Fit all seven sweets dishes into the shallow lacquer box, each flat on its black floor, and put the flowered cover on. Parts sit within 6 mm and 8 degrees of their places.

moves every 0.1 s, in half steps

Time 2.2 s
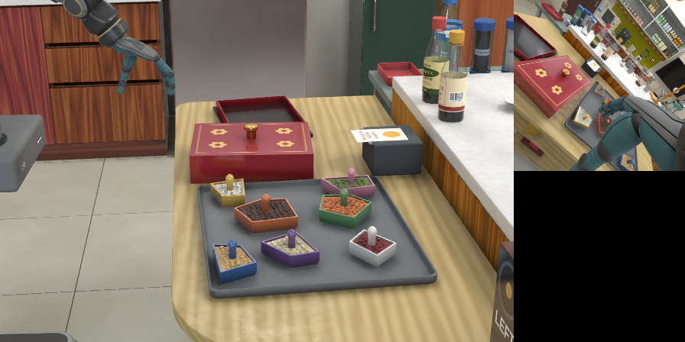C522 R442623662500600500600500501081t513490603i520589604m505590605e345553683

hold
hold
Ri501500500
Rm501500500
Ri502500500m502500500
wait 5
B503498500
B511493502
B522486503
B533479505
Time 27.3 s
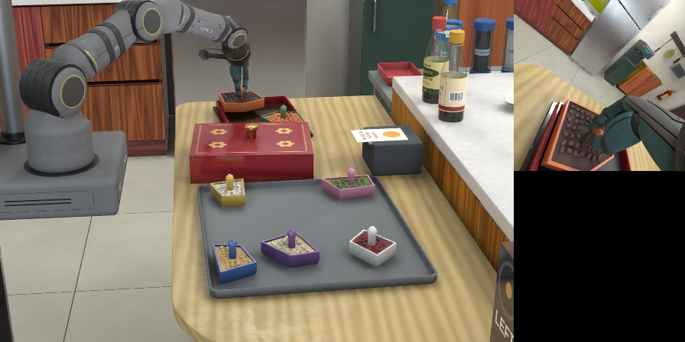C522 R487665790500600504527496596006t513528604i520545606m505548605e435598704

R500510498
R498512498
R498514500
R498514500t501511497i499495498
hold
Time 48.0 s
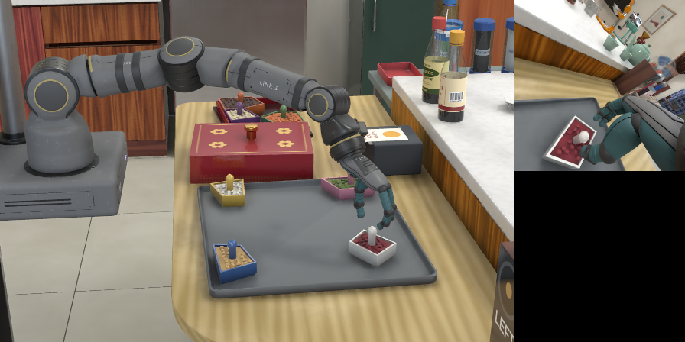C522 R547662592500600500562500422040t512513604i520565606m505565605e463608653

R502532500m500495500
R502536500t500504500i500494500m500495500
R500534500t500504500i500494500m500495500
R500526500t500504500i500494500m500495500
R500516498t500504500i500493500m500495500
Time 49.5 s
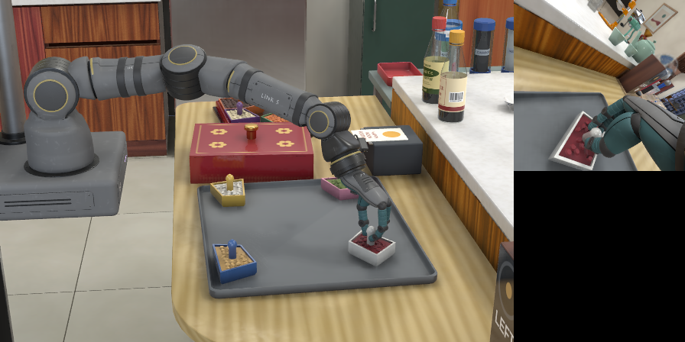C522 R548670592500600500562500422009t512524605i520545606m505545606e463612652

Rt501510498
Ri498494498m500497498
hold
R500494500
R500484500
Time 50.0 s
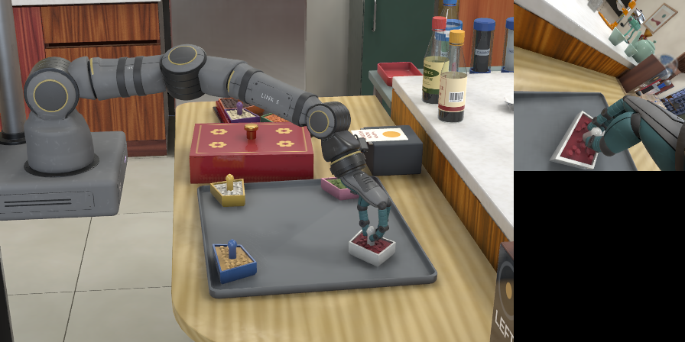C522 R548670592500600500562500422007t512526605i521544606m506546605e463612652

R500462500e498492506
R498434500e498476504
R498418500e496470502
R500412500
R500424500t502510498
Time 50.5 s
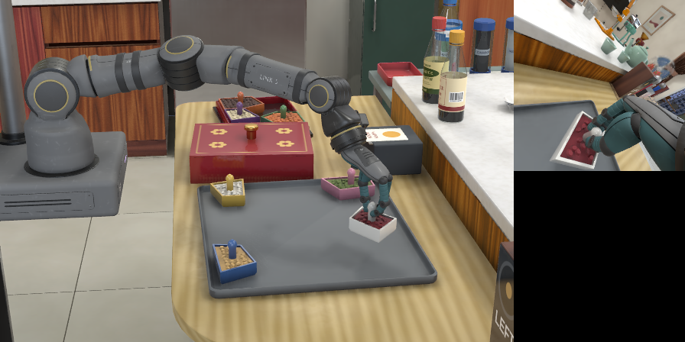C522 R548656592500600500562500422007t512526605i521544606m506546605e463607653

R500442498t502511497i498493498m499496498
R498466498m499495498
hold
R500494500
Rm500496498
R500498500
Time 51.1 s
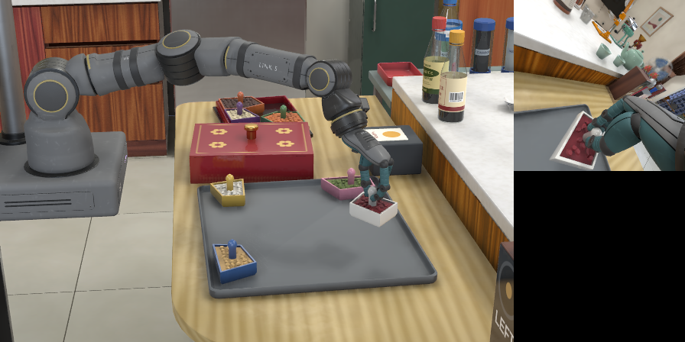C522 R548650592500600500562500422007t512526605i521544606m505545605e462604652

hold
B500501500
B500509500
B501524500
B501540500
B501552500
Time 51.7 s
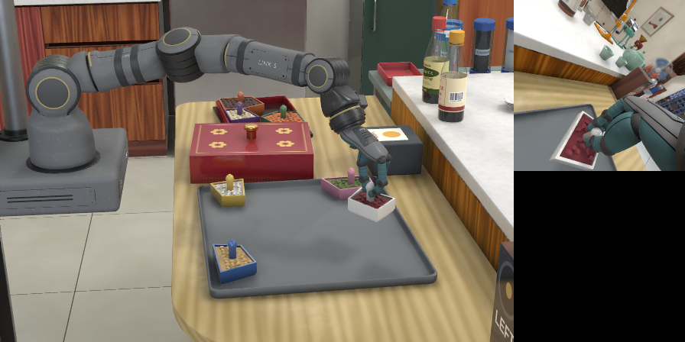C522 R547651600500600500562500422007t512526605i521544606m505545605e462604660

B501557500
B502555501
B502545501
B501531500
B500514500
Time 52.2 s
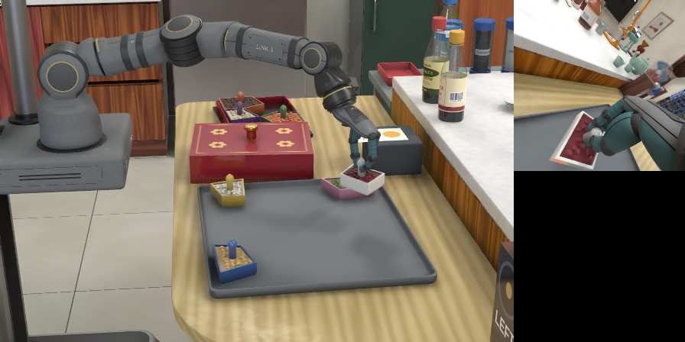C522 R547650626500600500562500422007t512526605i521544606m505545605e461604685

hold
hold
Rt503512497m500497499
hold
hold
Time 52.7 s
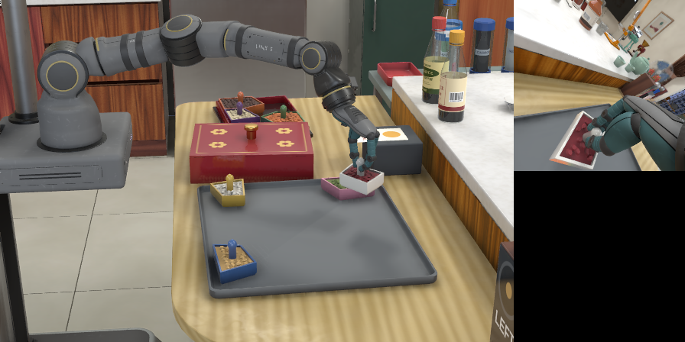C522 R547650626500600500562500422007t512526605i521544606m505546605e461604685

hold
R496498508500496500500
R493496520500488500500
R488496545500476500500
R481496567500462500500
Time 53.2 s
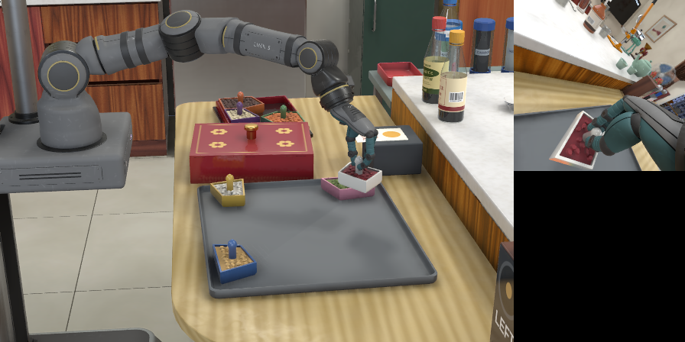C522 R546650629500600500567500426007t512526605i521544606m505546605e460602689

R472498591500448500500
R465498612500438500500
R459500624500432500500e444410554
R460500628500430502500
R459500626500428502500
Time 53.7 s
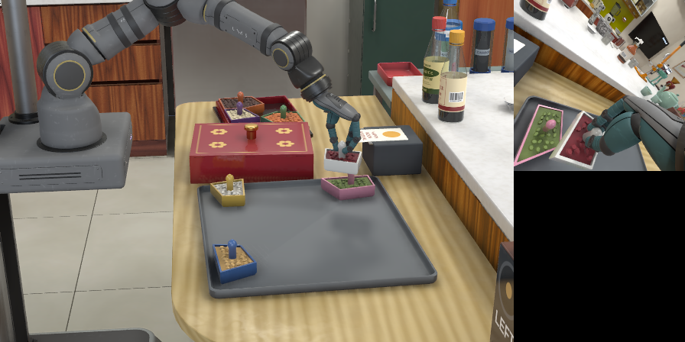C522 R539650651501600500591499459007t512526605i521544606m505546605e451585702

R461498626500428502500
R461498626500428502500
R462498628500428500500e454450498
R461498626500428500500
R461498626502428500500
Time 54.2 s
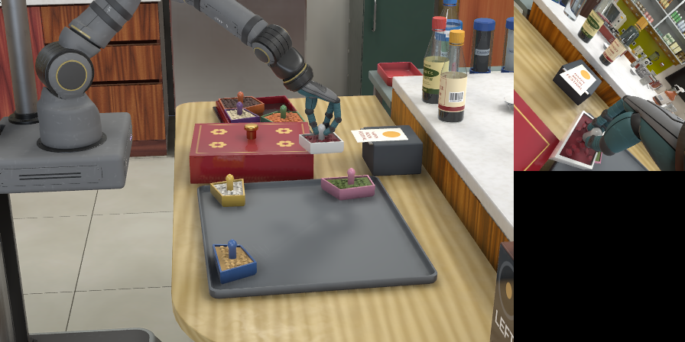C522 R532650675500600500600500504007t512526605i521544606m505546605e440572702

R461498626502428502500
R461498626500430502500
R461498626500430502500
R461498626500430500500e489494513
R461498626502428500500
